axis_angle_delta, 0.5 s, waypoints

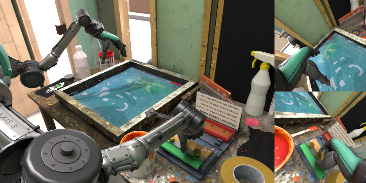R 521 -354 78, 0 1 -100, 81 58 0, 18, tips 15 23 124, 15 70 125, 6 44 74, -10 40 66, -21 40 59. L 555 125 234, 0 0 -100, -100 0 0, 96, tips 15 12 123, 21 -106 124, 4 -106 125, -13 -107 122, -28 -104 102. Base. Camera 118 -705 597, 48 72 -51, 81 -58 -7

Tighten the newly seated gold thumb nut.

right position: 0.2 0.3 0.0; rotation: 0.01 -0.02 1.00 55.7; gripper: 1.8; thumb: 0.0 0.0 0.0; index: 0.0 0.0 0.0; middle: 0.0 0.0 0.0; ring: 0.0 0.0 0.0; little: 0.0 -0.1 0.1
left position: 0.0 0.0 -0.1; rotation: -0.34 -0.86 -0.39 0.1
base: 0.0 0.0 0.0
